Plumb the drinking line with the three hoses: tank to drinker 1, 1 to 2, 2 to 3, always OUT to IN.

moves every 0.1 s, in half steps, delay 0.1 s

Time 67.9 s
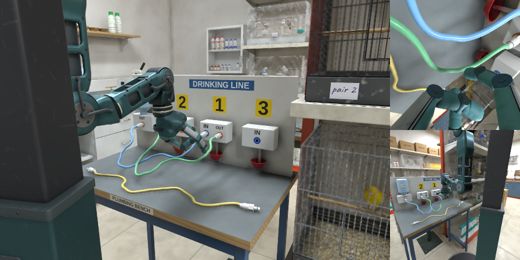C514 R502569448568572512572431511037t500530607i522513653m478513653e433528394

R559530423497534499500
R559530423497534499500
R560532425500534500500
R558534427500534500500
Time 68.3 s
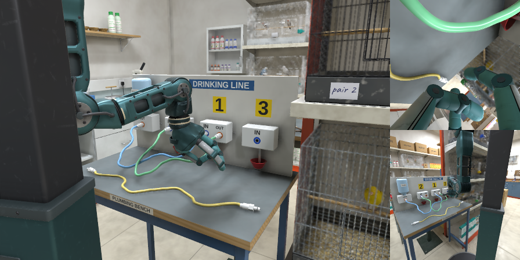C514 R515576430568573494572431493037t500530607i522513653m478513653e434528396

R555538435498534501500
R546540445498534501500
R530534465500528500500
R515524484500520500500
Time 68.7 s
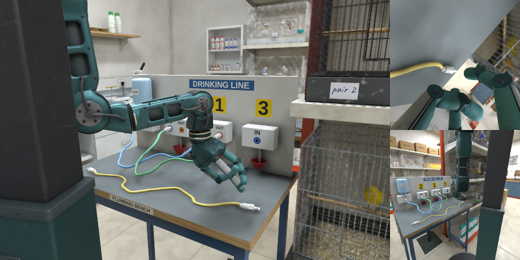C514 R527584415564573476569432475037t500530607i522513653m478513653e441528399

R504512494500512500500
R500502500
hold
hold
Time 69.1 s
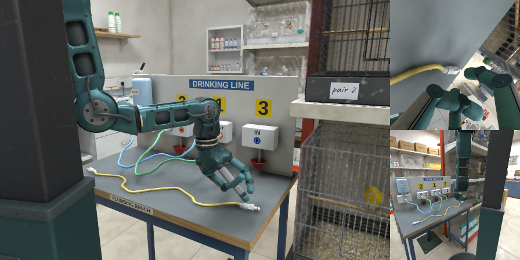C514 R529588413561573470566432468037t500530607i522513653m478513653e443528400

R500518500
R499534498500498500500
R502538499
R500532500
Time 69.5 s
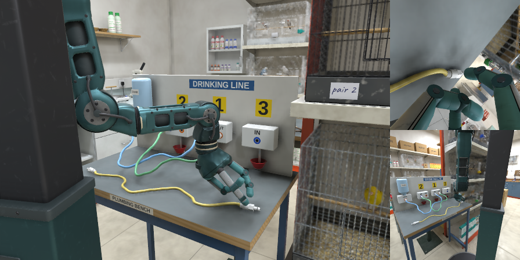C514 R528591413561573470566432468037t500530607i522513653m478513653e444528401

R500518500
hold
hold
hold
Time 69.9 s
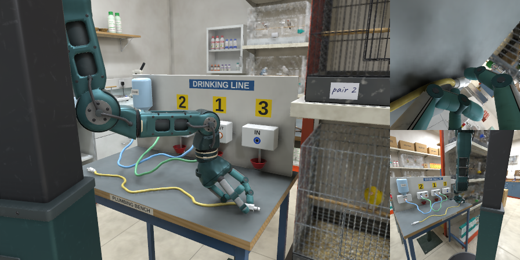C514 R529596413562573471566432469037t500530607i522513653m478513653e444528401

Ri492495500m508495500
Ri479488492m521488492
Ri479488491m522488491
Ri478487487m523487486
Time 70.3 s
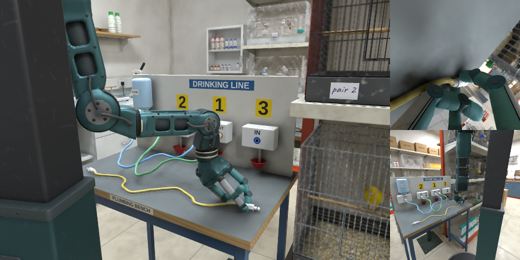C514 R529595413562573471566432469024t500530607i513508651m486508652e444528401

Ri477487484m524486483
R498502501i477487483
hold
hold
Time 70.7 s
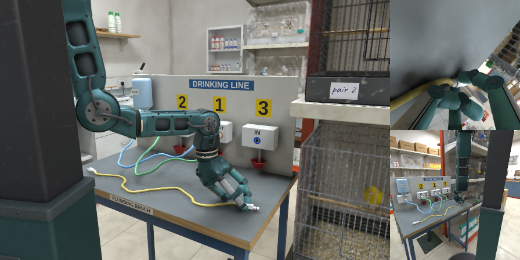C514 R529595413562573471566432469023t500530607i512507651m487508651e444528401

hold
R499482503501492502500
R498462507501482502500
R502452516500472500500
R505456524499464498500
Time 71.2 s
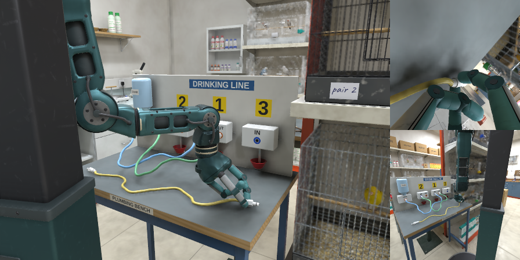C514 R529591413563574475568432473023t500530607i512507651m487508651e443528400

R507464531499462498500
R507474536500462500500
R508480538500462500500
R509480535500462500500
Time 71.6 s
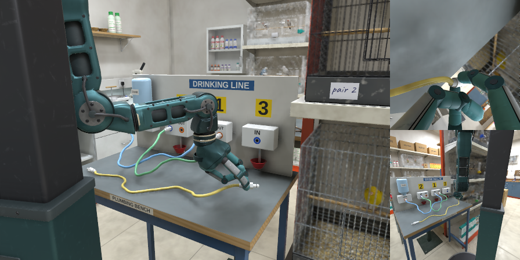C514 R530584420568573493573432493023t500530607i512507651m487508651e442528400

R507480531500462500500
R509482529500462500500
R506484528500462500500
R505482526500462500500
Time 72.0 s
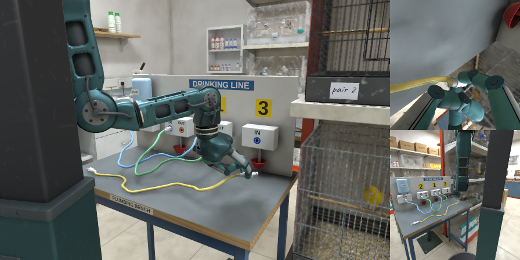C514 R531579428567573513572432514023t500530607i512507651m487508651e444528400

R505482526500462500500
R506482528500462500500
R509482531499462498500
R511482534500462500500
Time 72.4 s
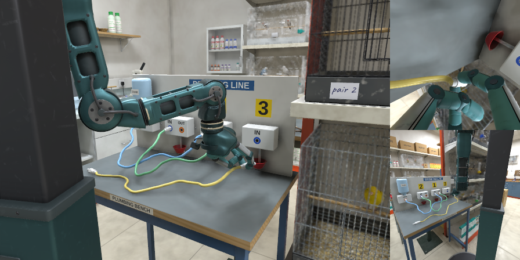C514 R532576435561573532565432534023t500530607i512507651m487507651e447528401

R513480540500462500500
R516480543500462500500
R521482552500462500500
R526484554500462500500
